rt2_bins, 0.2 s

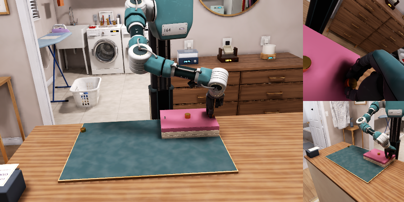R 425 67 961, -1 -1 -100, -91 42 0, 16, tips 15 30 124, 24 60 125, 6 62 126, -10 40 65, -21 40 58. Base. Camera 1406 -462 1495, -89 24 -39, 27 96 -4

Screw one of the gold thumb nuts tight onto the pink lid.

0 129 128 128 128 128 49 255 129 135 124 127 124 126 128 124 125 128 128 127 128 128 127 128 128 128
